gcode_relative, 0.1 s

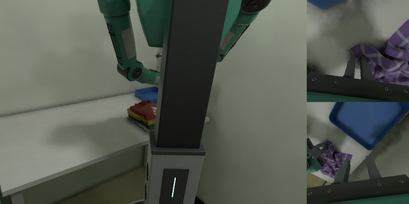R 692 -105 193, -2 -3 -100, 99 -15 -1, 38. L 533 -74 14, 14 -1 -99, 0 -100 1, 13. Base. Camera -744 168 603, 92 -11 -38, -9 -99 9

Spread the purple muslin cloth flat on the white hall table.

T2 G91 G1 X0.2 Y-1.7 Z0.0 A0.2 B-0.1 C0.0 S10.2
